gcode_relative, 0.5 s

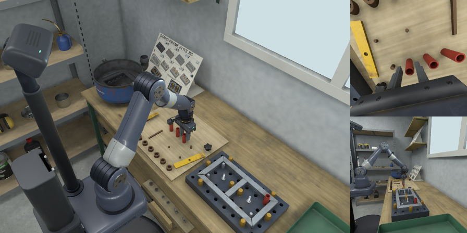R 536 102 61, 0 0 -100, 0 100 0, 35. Base. Camera -157 -660 1169, 46 56 -68, 78 -63 1

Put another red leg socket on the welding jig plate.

G91 G1 X-0.2 Y0.1 Z-0.6 A-0.1 B0.1 C0.5 S0.3
